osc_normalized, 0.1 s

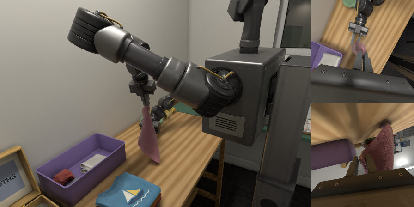R 498 107 89, -25 92 -30, -96 -26 0, 24. L 448 121 308, 12 -32 -94, -94 -35 0, 5. Base. Camera -161 784 662, 59 -71 -37, -78 -63 -4

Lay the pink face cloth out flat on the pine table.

[0.001, -0.016, -0.002, 0.000, 0.000, 0.000, 0.56, 0.000, 0.000, 0.000, 0.000, 0.000, 0.000, 0.91, 0.000, 0.000, 0.000]
